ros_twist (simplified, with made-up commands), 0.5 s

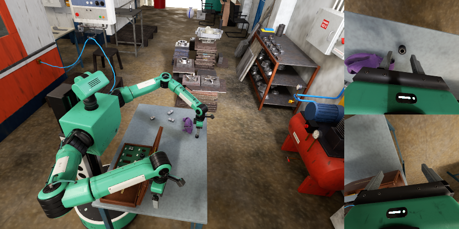R 591 -363 1080, 0 0 -100, 0 -100 0, 110. L 685 347 849, -1 0 -100, 11 -99 0, 53. Base. Camera 728 -819 1899, -17 77 -62, 97 24 4

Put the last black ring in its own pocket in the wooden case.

right_twist: {linear: {x: 0.000, y: 0.000, z: 0.000}, angular: {x: 0.00, y: 0.00, z: 0.00}}
right_gripper: {position: 0.110}
left_twist: {linear: {x: 0.000, y: -0.002, z: -0.054}, angular: {x: 0.00, y: 0.00, z: 0.00}}
left_gripper: {position: 0.044}
cmd_vel: {linear: {x: 0.000, y: 0.000}, angular: {z: 0.000}}
